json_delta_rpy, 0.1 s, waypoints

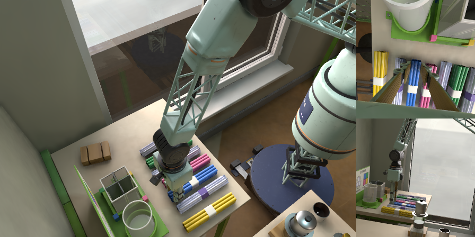R 626 450 807, 0 0 -100, 70 -71 0, 36. Base. Camera 517 858 1802, 13 -60 -79, -98 -20 -1

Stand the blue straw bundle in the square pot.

{"arm": {"position": {"x": 0.0, "y": 0.0, "z": 28.0}, "grip": 0.17}}
